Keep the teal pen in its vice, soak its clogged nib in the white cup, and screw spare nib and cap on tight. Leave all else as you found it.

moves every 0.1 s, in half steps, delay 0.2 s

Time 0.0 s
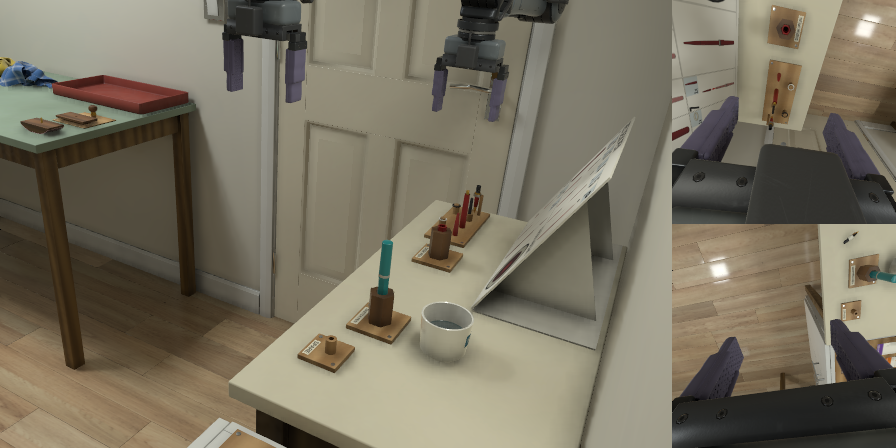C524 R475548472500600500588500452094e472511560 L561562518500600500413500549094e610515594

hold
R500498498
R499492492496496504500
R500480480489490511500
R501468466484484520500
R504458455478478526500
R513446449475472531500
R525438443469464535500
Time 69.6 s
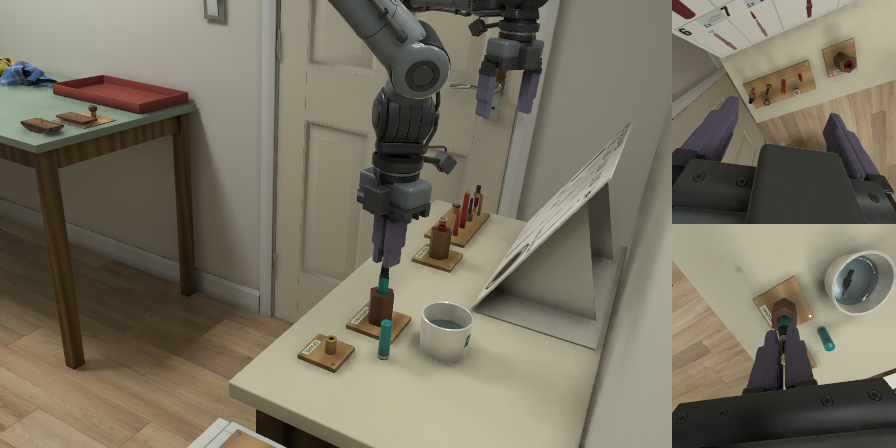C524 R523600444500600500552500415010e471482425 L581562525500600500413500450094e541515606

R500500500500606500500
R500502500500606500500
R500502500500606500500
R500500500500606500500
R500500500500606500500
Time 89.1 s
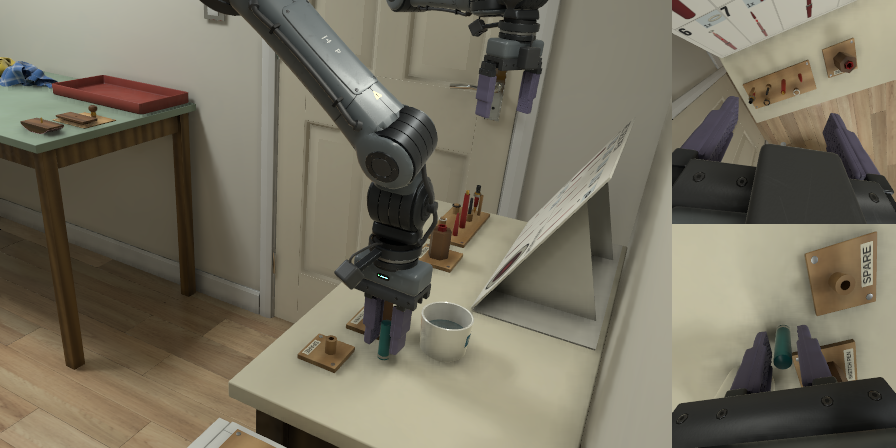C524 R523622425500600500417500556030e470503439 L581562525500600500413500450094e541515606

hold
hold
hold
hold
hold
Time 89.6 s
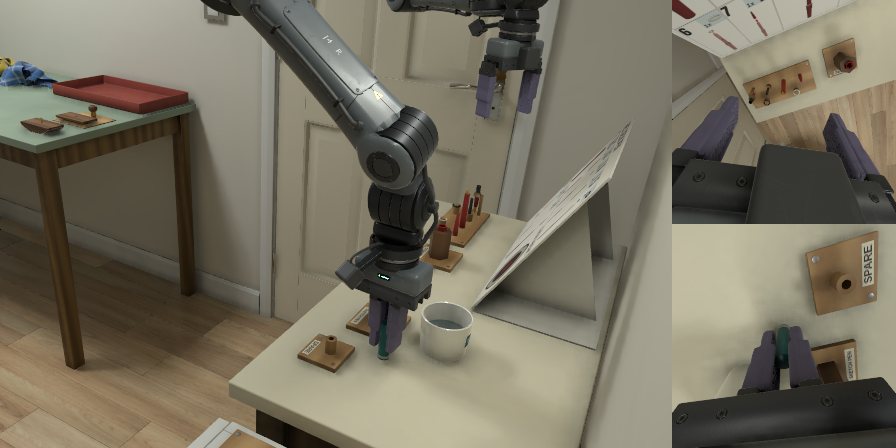C524 R523622425500600500417500556015e470503439 L581562525500600500413500450094e541515606

R500488500
R500474500500496500500
R498458498500480500500
R498448498500460500500
R500446500502436500500
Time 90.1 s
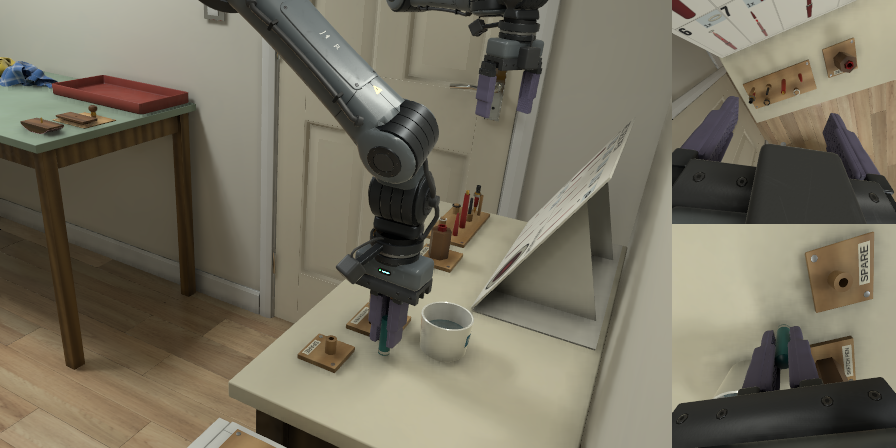C524 R523618425500600499415500553015e467500435 L581562525500600500413500450094e541515606

R502448502502416502500
R500452500500406502500
R500452500500402500500
R498452500500402500500
R500454502500402500500
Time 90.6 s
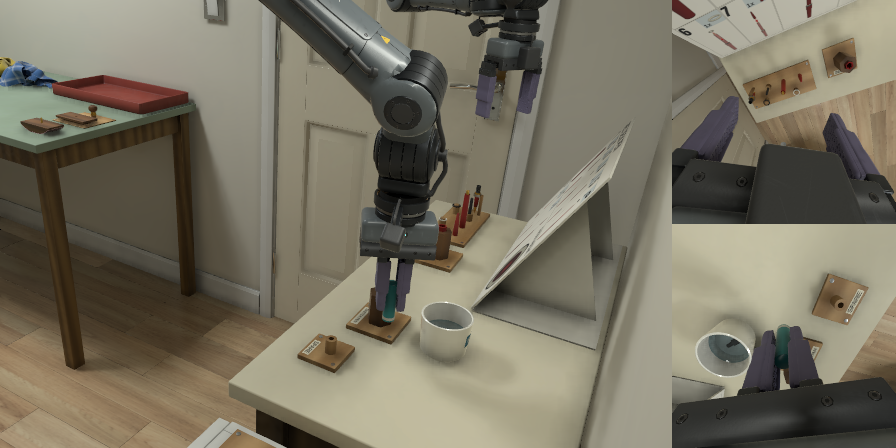C524 R524605425500600500400500493015e465490428 L581562525500600500413500450094e541515606

R501458510500402500500
R500462518500402502500e514448481
R499464526500402502500
R501468534502402500500
R500476538502404500500
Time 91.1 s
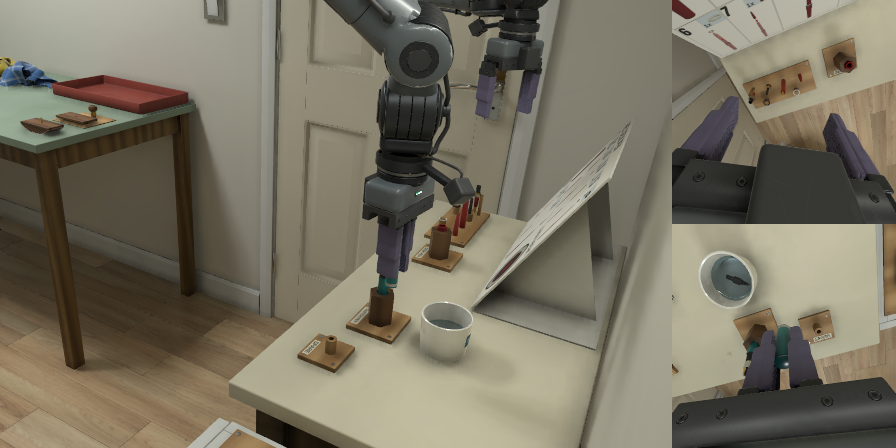C524 R523592427500600499456499410015e467473420 L581562525500600500413500450094e541515606

R502482538500402500500
R501490536500402500500e518484498
R499496536500404500500e514494501
R499498536500406500500e508504503
R501498532500414500500e512500503
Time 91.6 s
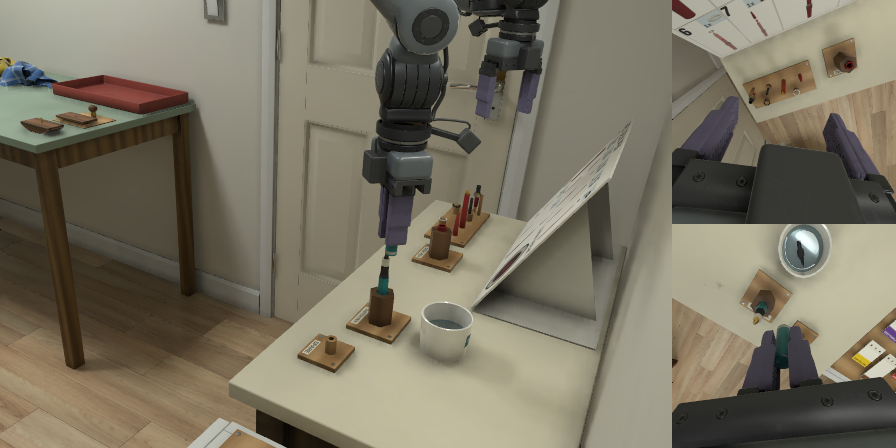C524 R523587437500600500547500412015e472467419 L581562525500600500413500450094e541515606

R498502524500434502500
R500500516500458500500
R501498506500480500500
hold
hold
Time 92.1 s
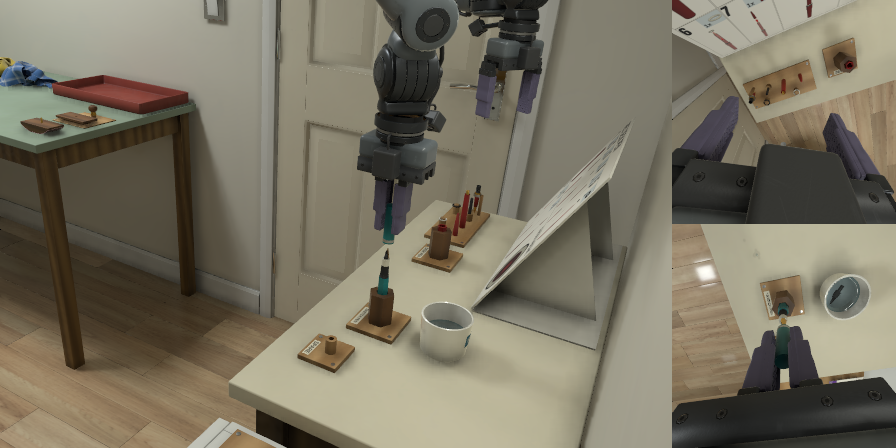C524 R523587444500600500589500455015e475466420 L581562525500600500413500450094e542515606

R500508502
R500516502
R500528500
R502536498
R500538500
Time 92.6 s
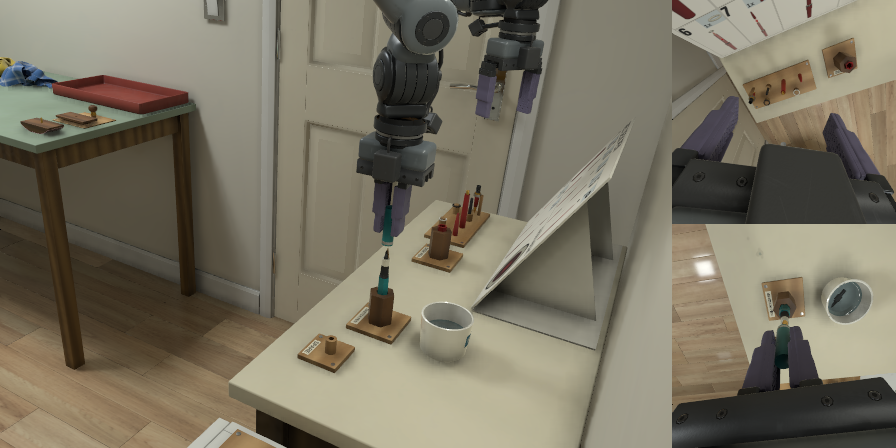C524 R523589444500600500590500456015e476468421 L581562525500600500413500450094e541515606

R500536500
R500532500
R500526500
R500518500
R500512500
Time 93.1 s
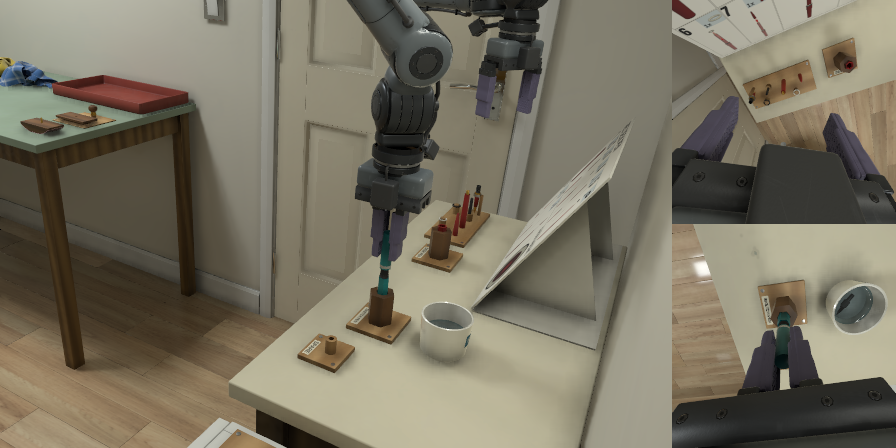C524 R523599444500600500590500456015e478475423 L581562525500600500413500450094e542515606

hold
hold
R500504502500546498500e464532503
R500502502500596498500
R500502502500612498500
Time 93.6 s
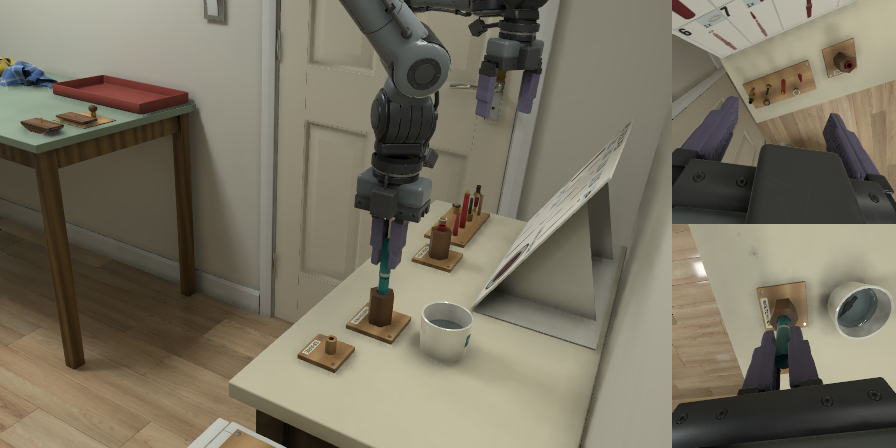C524 R523601444500600500588500452015e475478424 L581562525500600500413500450094e541515606

R502502502500612500500
R502502502502614500500
R500504500502614498500
R500504500500614498500
R500502502500614500500
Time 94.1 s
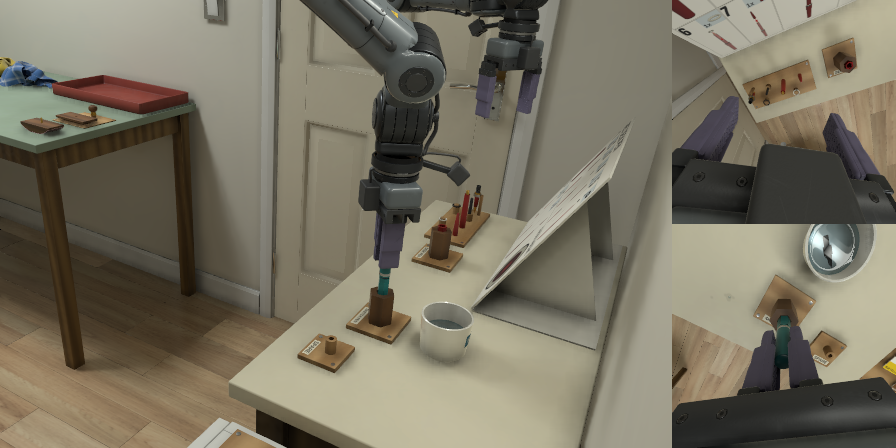C524 R523601444500600500501500400015e465488427 L581562525500600500413500450094e541515606

R502502502500616500500
R500504500500616500500
R500504500500614498500
R500502500500614498500
R500502500500614500500
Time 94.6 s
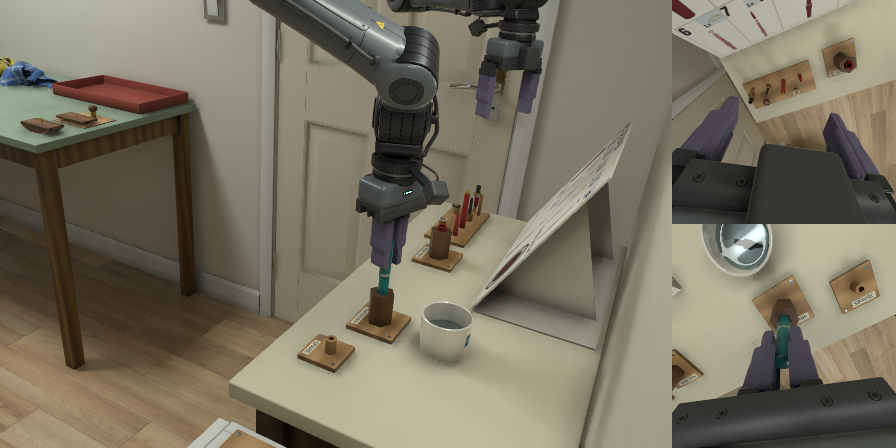C524 R523601444500600500412500452015e458497432 L581562525500600500413500450094e541515606

R500502500500614500500
R500502500500614500500e490522519
R500502500500614500500
R500504500500614500500
R500504500500614500500
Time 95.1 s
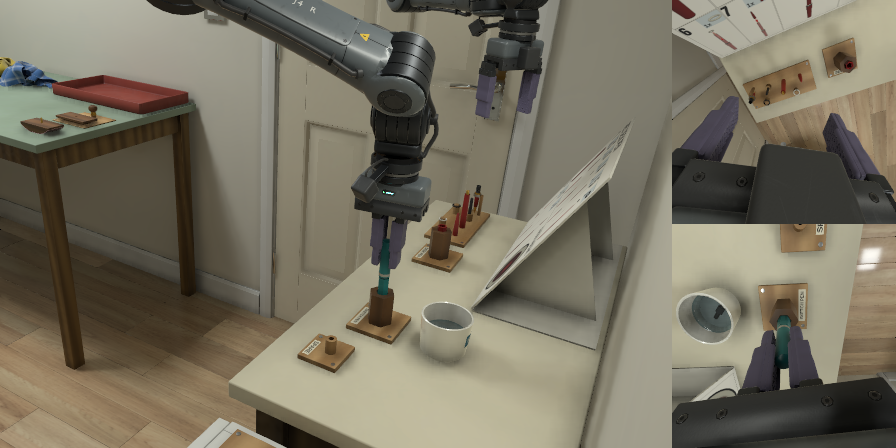C524 R523601444500600500411500546015e455503437 L581562525500600500413500450094e541515606

R500504500500614500500
R500504502500614500500e491524527
R500502502500612500500
R500504500500604500510
R498504500500566500509
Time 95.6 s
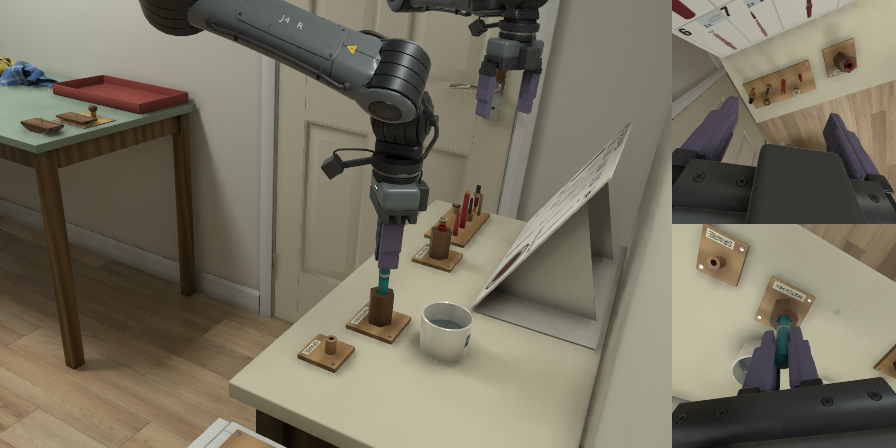C524 R523601444500600500499500600015e452511445 L581562525500600500413500450094e541515606

R498502502500524498500
hold
hold
hold
R500500500500492500500
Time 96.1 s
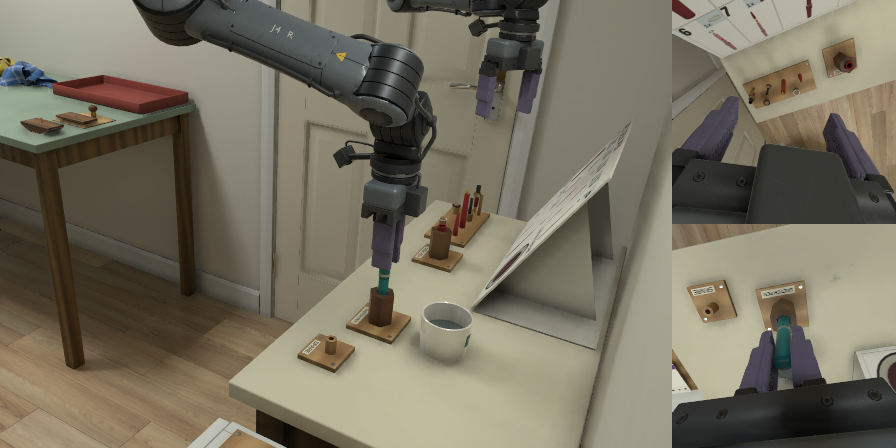C524 R523601445500600500548500588024e450514449 L581562525500600500413500450094e541515606

R500500500500454500500
R502500498500416500500
R502498498500398500500
R500500500500394500500
R500500500500394500500
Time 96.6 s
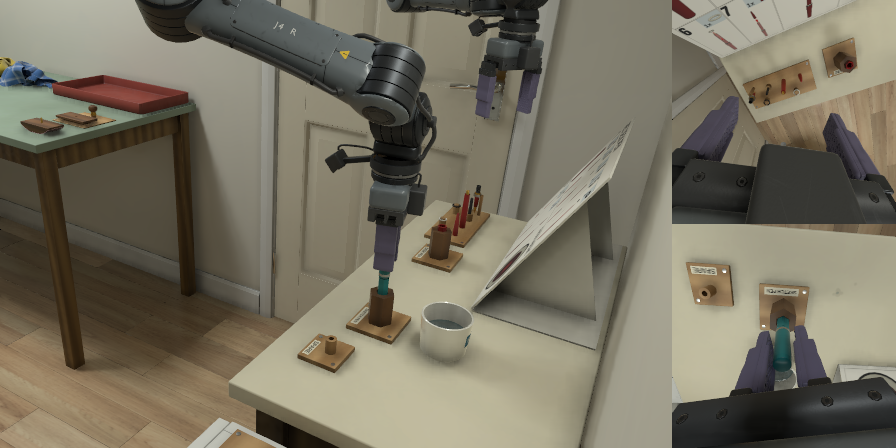C524 R523601444500600500506500600024e452510444 L581562525500600500413500450094e541515606

R500500500500396500500
R500500500500394500500
R500500500500394500500
R500500498500396500500e517468472
R500500500500394500500
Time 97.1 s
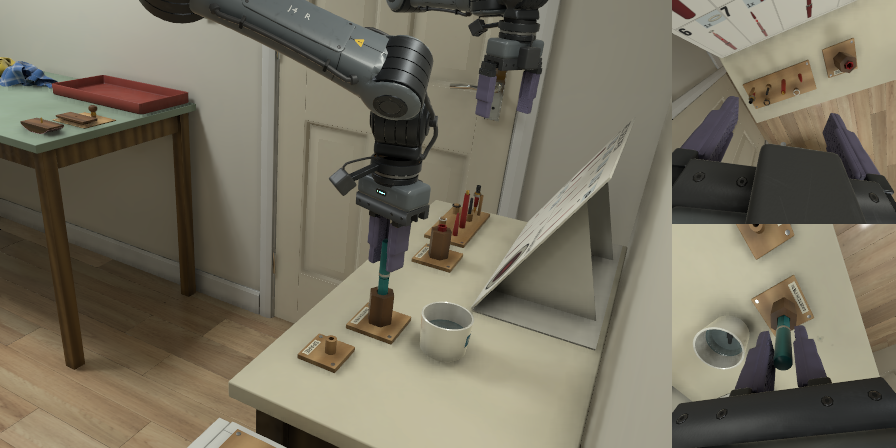C524 R523601445500600500418500557024e455504437 L581562525500600500413500450094e541515606

R500498500500394500500
R500500502500396500500
R500500500500396500500
R502498500500394500500
R500498500500394500500
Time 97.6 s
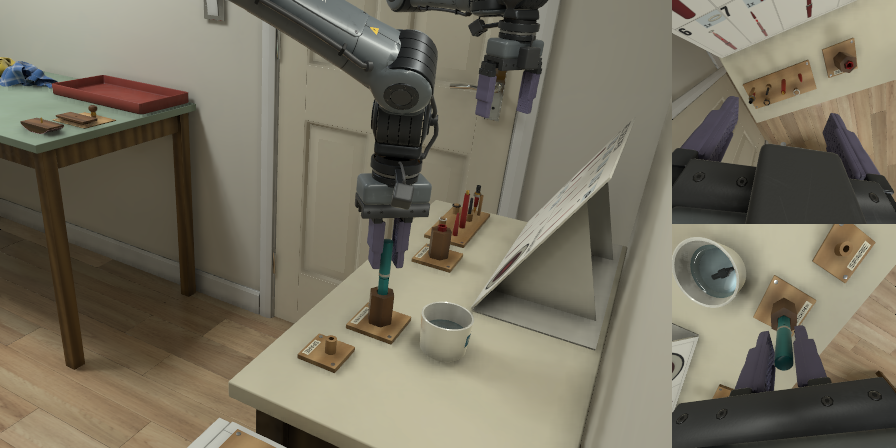C524 R523602445500600500408500461024e460496431 L581562525500600500413500450094e541515606

R500500500500396500500
R500500500500394500500
R502500500500394500500
R500500500500396500500
R498500500500394500500e531462485
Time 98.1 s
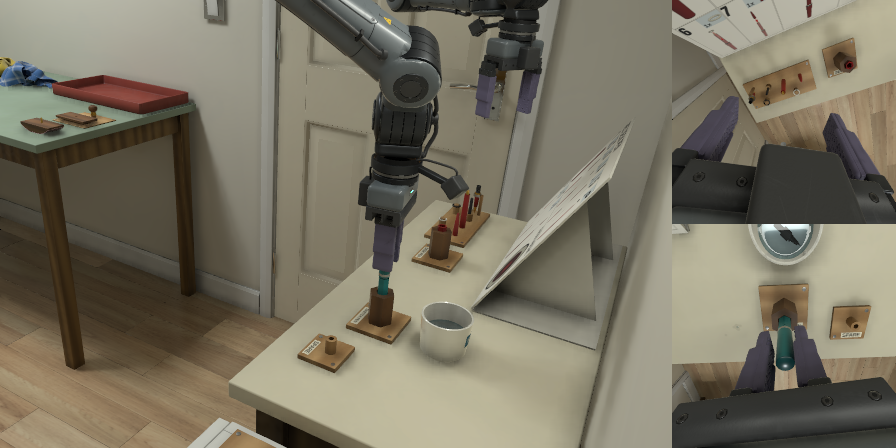C524 R523601445500600500475500403024e465489428 L581562525500600500413500450094e541515606

R500500500502394500500
R500498498500404500476
R500500500500440500500
R500500500
R500500500500498500500
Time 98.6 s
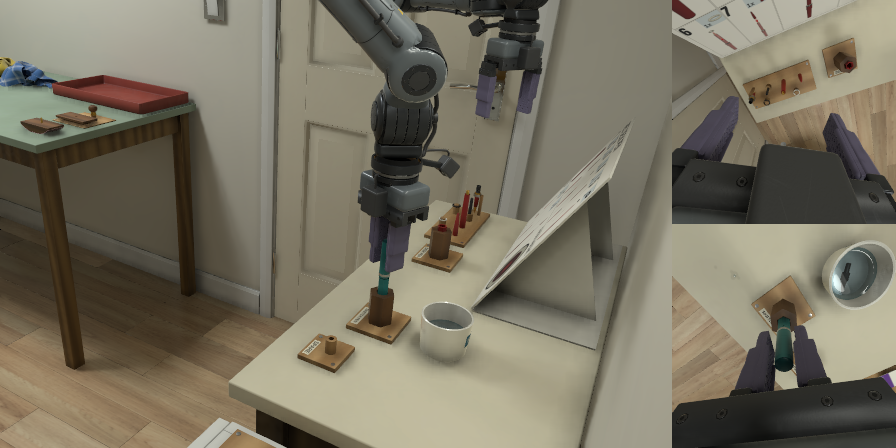C524 R523601444500600500571500429024e474479424 L581562525500600500413500450094e541515606

R500500500500500500500
R500500500
hold
hold
R500500500500548500500
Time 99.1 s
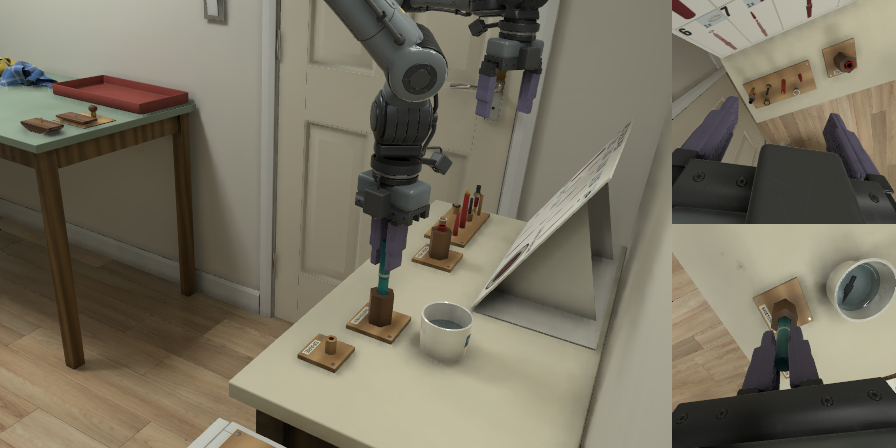C524 R523601444500600500573500432015e474479424 L581562525500600500413500450094e541515606

R500500500500596500500
R500500500500612500500
R500500500500612500500
R500502500500612500500
R500502500500612500500
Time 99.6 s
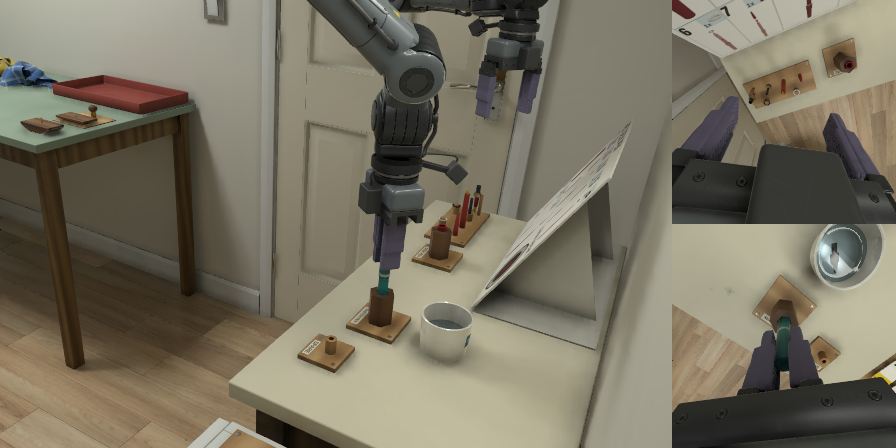C524 R523601444500600500513500401015e467486426 L581562525500600500413500450094e541515606

R500500502500612500500
R500500502500612500500
R500502502500612500500
R500502502502612500500
R500500502502612500500
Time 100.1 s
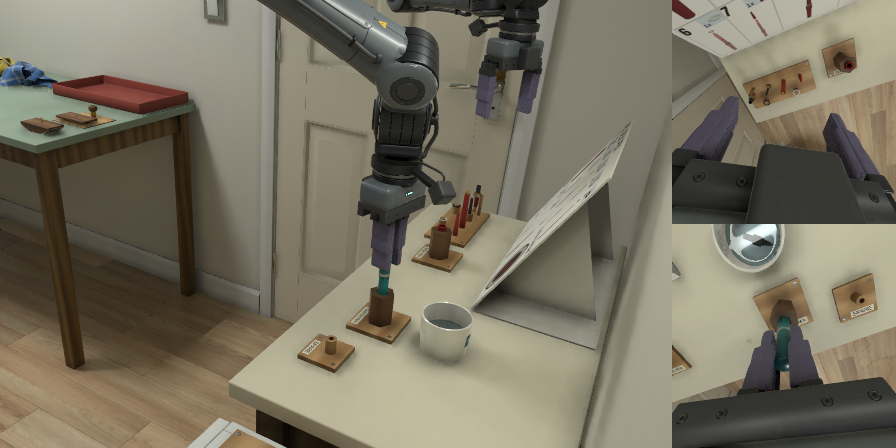C524 R523601444500600500419500441015e460496431 L581562525500600500413500450094e541515606

R500500502500612500500
R500502502500612500500e486524521
R500502502500612500500
R500500502502612500500
R500500502502612498500
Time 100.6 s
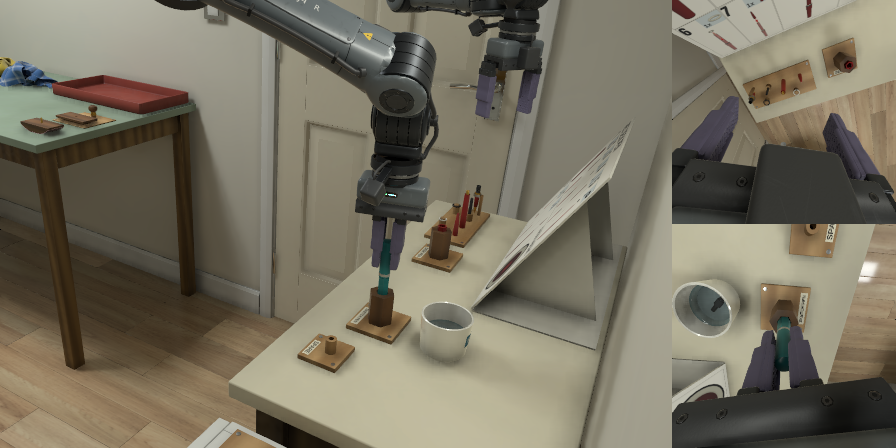C524 R523601444500600500410500544015e455503437 L581562525500600500413500450094e541515606

R502500502500612498500
R502502502500612500500
R502502502502614500500
R502500500502612498500
R502500500500612498500e493524529
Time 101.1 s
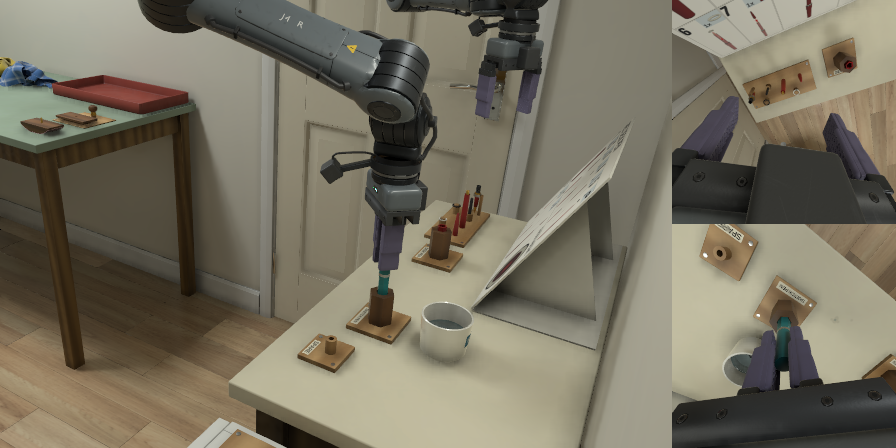C524 R523602444500600500496500600015e452512446 L581562525500600500413500450094e541515606

R502500500500604500510
R502500500500564500509
R500500500500522498500
hold
hold
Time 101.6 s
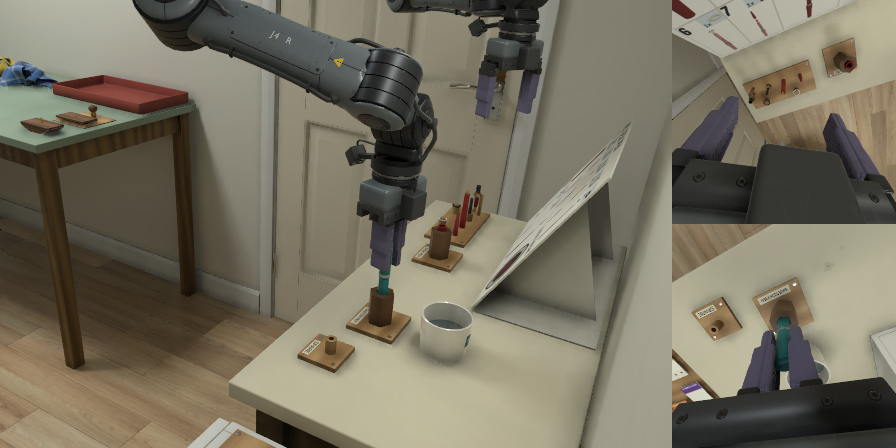C524 R523602444500600500571500571015e450516452 L581562525500600500413500450094e541515606

hold
R500500500500492500500
R500500500500456500500
R502500500500416500500
R500500500500398500500
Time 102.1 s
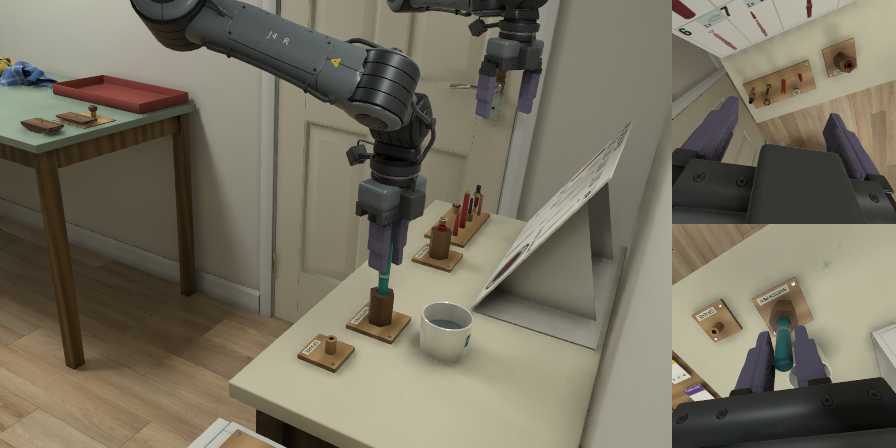C524 R523602445500600500566500575024e450515451 L581562525500600500413500450094e541515606

R500500500500394500500
R500500500500394500500
R500500500500394500500
R500500500500394500500
R500498500500396500500
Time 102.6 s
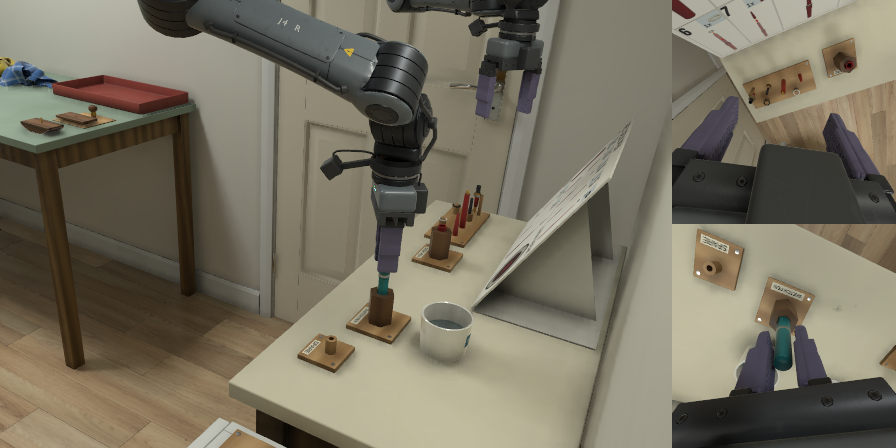C524 R523602444500600500485500599024e452510444 L581562525500600500413500450094e541515606

R500498500500394500500e515468470
R500500500500394500500
R500500498500394500500
R500500500500396500500
R500500500500396500500
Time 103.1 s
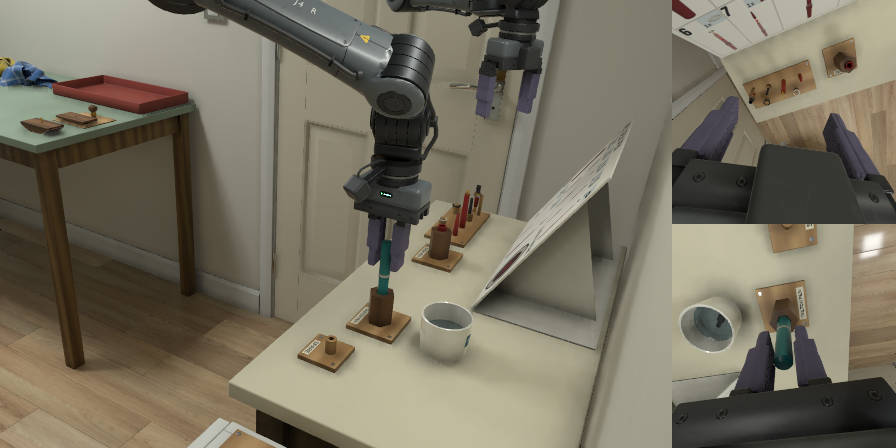C524 R523602444500600500404500530024e456501435 L581562525500600500413500450094e541515606

R500500502500394500500
R500500500500394500500
R502500500500394500500
R500498500500396500500
R500498500500396500500
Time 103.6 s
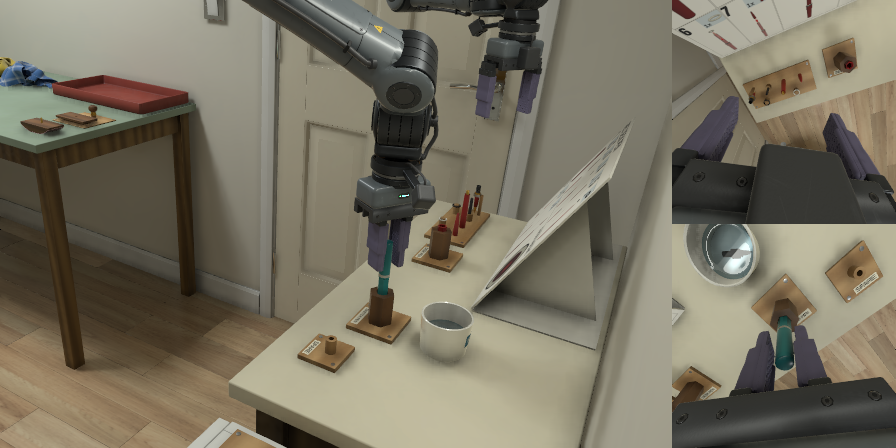C524 R523602444500600500425500434024e462493430 L581562525500600500413500450094e541515606

R500500500500394500500e526464481
R500500500500394500500
R500500500500396500500
R500500500502402500476
R500500500502440500500
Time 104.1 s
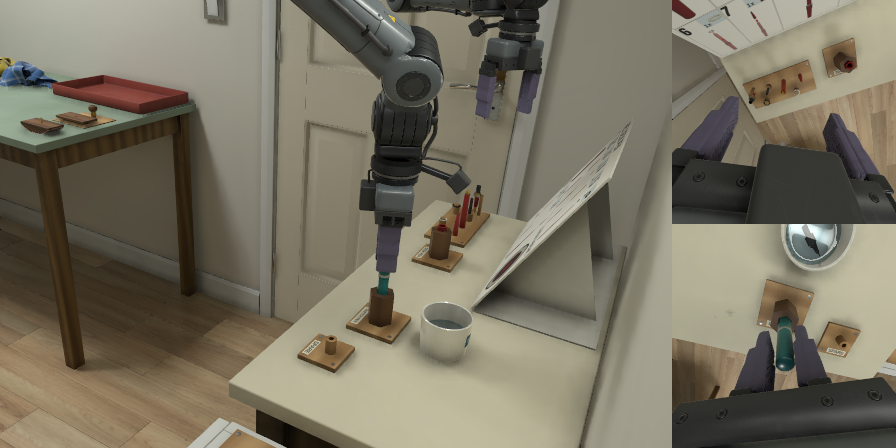C524 R523602444500600499516499401024e469485426 L581562525500600500413500450094e541515606

R500500500500480500500
hold
hold
hold
hold
